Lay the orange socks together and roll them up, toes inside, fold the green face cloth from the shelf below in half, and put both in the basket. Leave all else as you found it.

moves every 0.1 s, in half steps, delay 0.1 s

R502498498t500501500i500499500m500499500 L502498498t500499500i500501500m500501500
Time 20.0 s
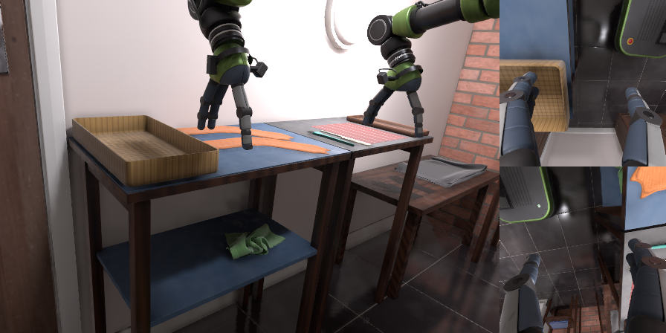C518 R597534470500600500443500582126t500425646i512574647m488574647e630446416 L494534408500600500557500418126t500575645i512426647m488426647e531441360

R498494513512512498500t500509500i500491500m500491500 L496494511505508503500t500491500i500509500m500509500
R491488536529532494500t500512500i500488500m500488500 L488486533511522506500t500488500i500512500m500512500
R486480554543548492500t500511499i500489499m500489499 L484480552516532509500t500489500i500511500m500511500
R485474558547558491500t500510499i500490499m500490499 L481474561516538509500t500489500i500511500m500511500
R486468554546562493500t500511500i500489500m500489500 L483474560516538509500t500489500i500511500m500511500
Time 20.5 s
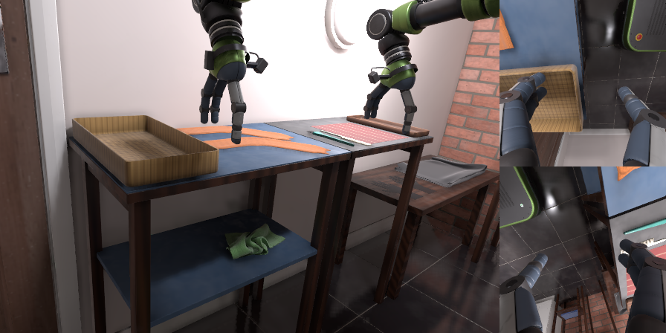C518 R596532477506598517460486591105t500438646i512560647m488560647e630447414 L492532415497600507545507411106t500562646i512439647m488439647e531441361

R487464547544564498500t500512500i500488500m500488500 L483472560516540511500t500489500i500511500m500511500
R487462539541566500500t500512500i500488500m500488500 L485470560516540511500t500489500i500511500m500511500
R488460531539566503500t500512500i500488500m500488500 L487466560514542511500t500489500i500511500m500511500
R486458523536568507500t500512500i500489500m500489500 L489466559512542512500t500495500i500505500m500505500
R487458517532570510500t500514499i500489500m500489500 L491464559511542512500t500486498i500510499m500510499
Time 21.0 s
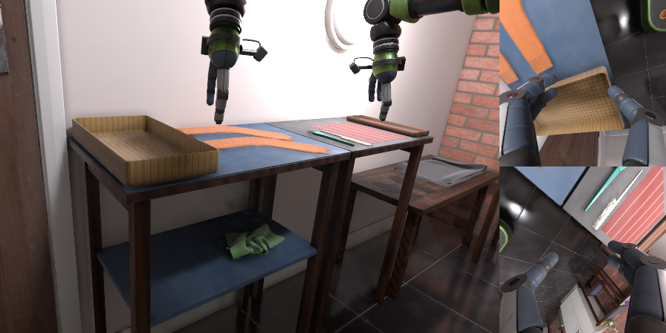C518 R593524487523588541507457590070t500456645i512543647m488543647e630448411 L488526429493598520514521403073t500546646i512456647m488456647e532439365

R485458509529572513500t500503500i500497500m500497500 L495464556511542512500t500497500i500503500m500503500
R482460501525572515500t500513498i500490499m500490499 L495462556509542513500t500494500i500505500m500505500
R478460494522572518500t500498500i500501500m500501500 L497462556509542513500t500502500i500501500m500501500
R477462488519572523500 L498460553507542513500t500501500
R472462483515572526500i500504500m500504500 L500460553505542513500
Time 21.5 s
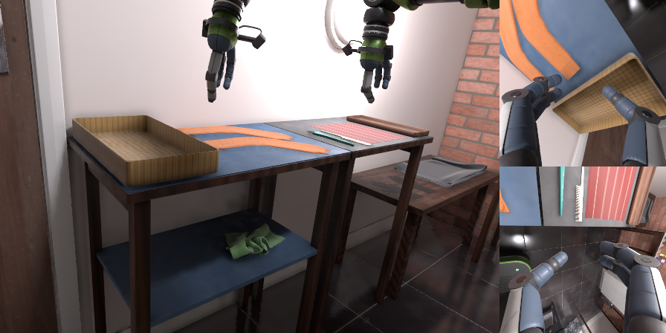C518 R589515489537583541557444561050t500467645i512534646m488534646e631449408 L486518443493595529480527406061t500539645i512461647m488461647e533437369

R470464479512570528500 L502458553503542514500
R463466475508570529500 L502456551503542514500
R460468471504570532500 L503456548503542516500
R453466466501568535500 L503456546501542516500
R446464464497568537500 L505454546499542516500
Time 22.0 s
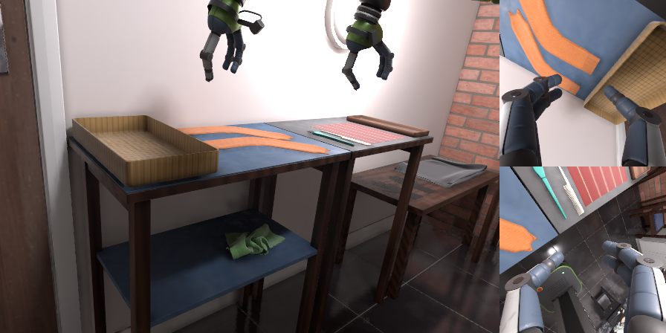C518 R581508484537589526590458515057t500462645i512537646m488537646e631450405 L487509455493594534447525419061t500540645i512461647m488461647e535435373

R440462463493566540500 L505454546499542516500
R436462462490564543500 L504454544499540516500
R431458460486562545500 L506454542498540519500
R427452459483560548500 L508452541496540519500
R441460469485546538500 L506460531497530515500
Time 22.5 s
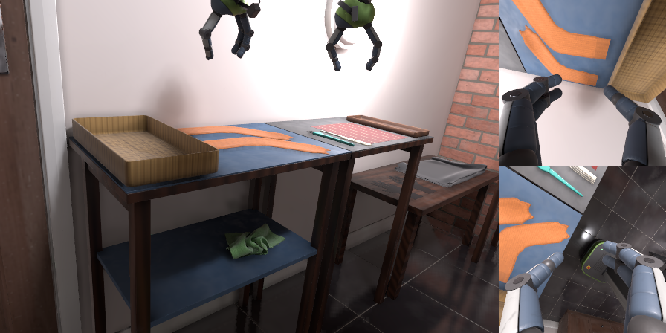C518 R566499475514599506594488469058t500462645i512537646m488537646e632451403 L488499466492594534422515440061t500540645i512461647m488461647e537433376

R468476482492526522500 L505476517498518509500
R488492492
R499498496
hold
hold
hold
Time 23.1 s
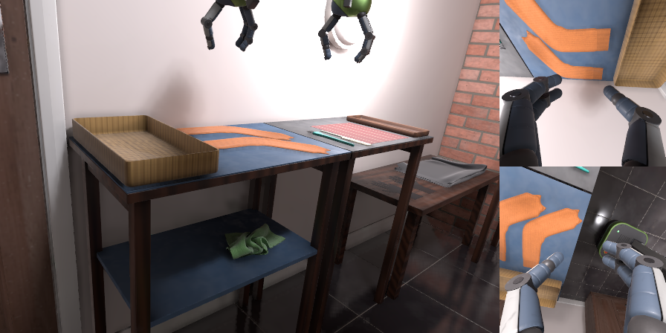C518 R559495472502600499589498455058t500462645i512537646m488537646e633451401 L488495469490594534415510449061t500540645i512461647m488461647e538432378

hold
R503498495 L501496496
hold
hold
L501498496
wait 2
B501500500
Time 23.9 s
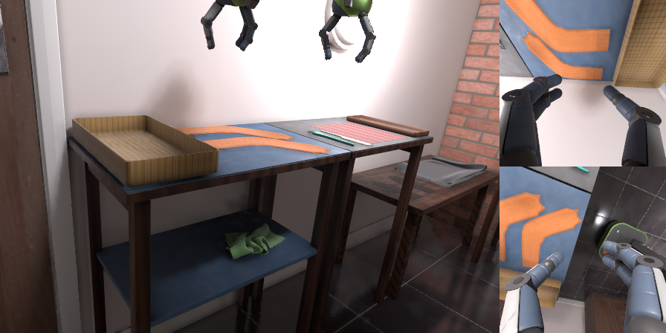C518 R560495472502600499589498455058t500462645i512537646m488537646e633451401 L488495469490594534415510449061t500540645i512461647m488461647e538433377

B506499502
B515497504
B525495507
B534494509
B541493511
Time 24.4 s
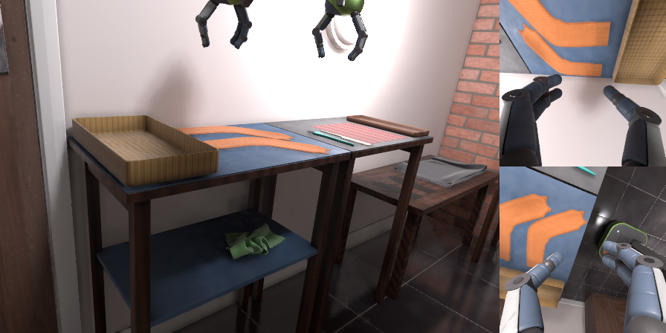C518 R555495477501600500590499456058t500462645i512537646m488537646e630451407 L483494473490593534416510447061t500540645i512461647m488461647e535432382

B546492512
B548492513
B547492513
B543493512
B538494510
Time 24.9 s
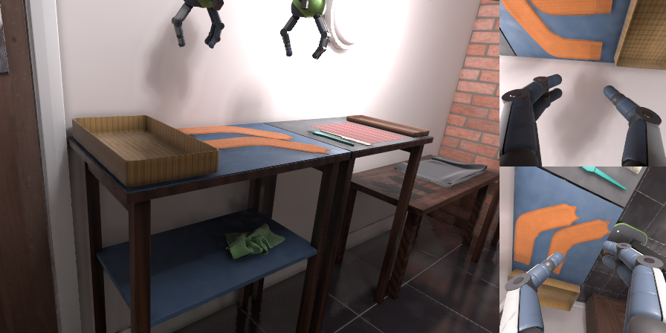C518 R535496500502600499592498461058t500462645i512537646m488537646e613451434 L464495492488594533418510443061t500540645i512461647m488461647e520433404

B532495508
B524496506
B513497504
hold
hold
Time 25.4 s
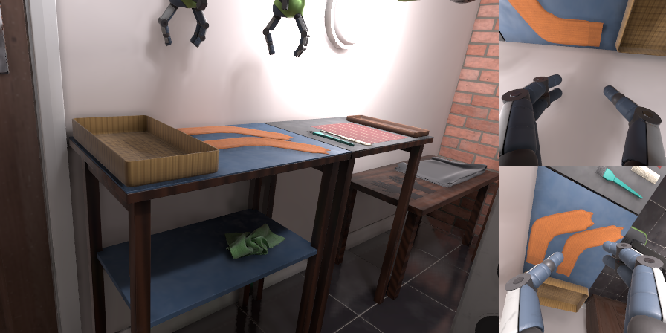C518 R527496509502600499593498462058t500462645i512537646m488537646e607451444 L456495499488594532420510441061t500540645i512461647m488461647e514433412

hold
hold
hold
hold
hold
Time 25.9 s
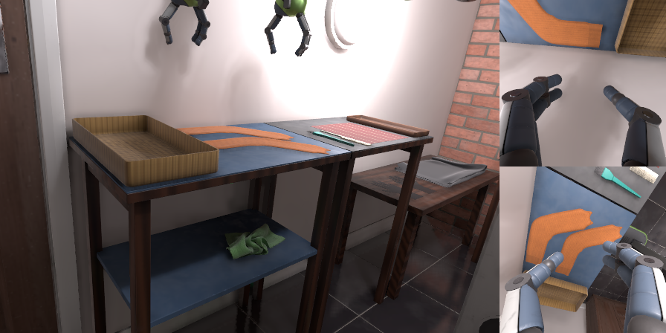C518 R527495507502600500593498462058t500462645i512537646m488537646e607451444 L457494498487594533419510442061t500540645i512461647m488461647e514432412

hold
hold
hold
hold
hold
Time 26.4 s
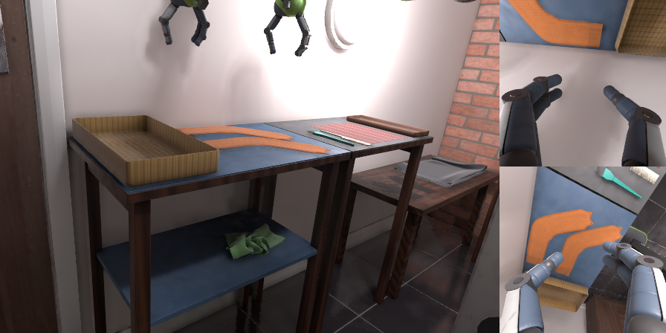C518 R527495508502600500593498462058t500462645i512537646m488537646e607451444 L457495498487594533419510442061t500540645i512461647m488461647e514433412

R500502500 L500502500
R500508500e496508503 L500508498e498506502
R502518498e498520502 L502518498e498518502
R502530498e498534502 L503530495e498532502
R502542498e498542502 L502542498e499540504
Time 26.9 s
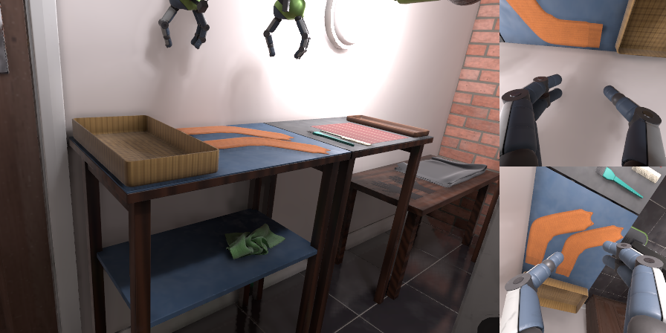C518 R527498508502600500593498462058t500462645i512537646m488537646e607452444 L456497499488594533419510442061t500540645i512461647m488461647e514434412

R502554498e498548502 L502554498e497544505
R502558498e498550502 L500558498e497546505
R500558498e498550502 L502558498e497546505
R500552498e498550502 L502552498e497546505
R502550498e496548503 L502548498e499546504
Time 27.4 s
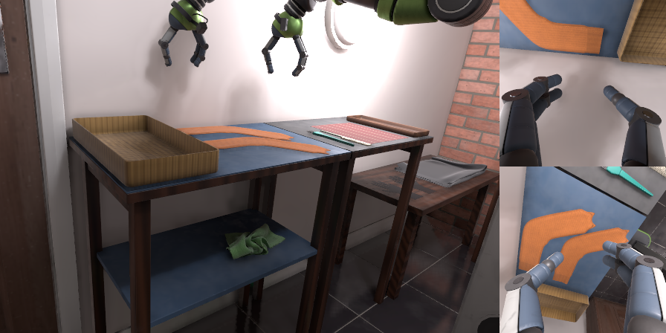C518 R527511508502600500593498462058t500462645i512537646m488537646e607465444 L457511499488594533420510441061t500540645i512461647m488461647e514447412

R502546498e496548503 L502544498e497546505
R502546498e496548503 L502546498e497546505
R502548498e496548503 L502548498e497546505
R502546500e496548503 L502546498e497546505
R502548500e496548503 L500546498e497546505
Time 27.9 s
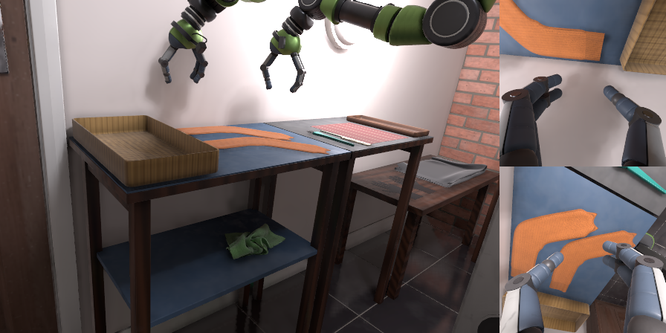C518 R527521508502600500593498462058t500462645i512537646m488537646e607474444 L457521499488594533419510442061t500540645i512461647m488461647e514456412

R502546498e496548503 L500546498e496546503
R500546498e496548503 L502546498e496546503
R500548498e496548503 L502546498e499546504
R500548498e496548503 L502548498e499546504
R502548498e498548502 L502548498e499546504
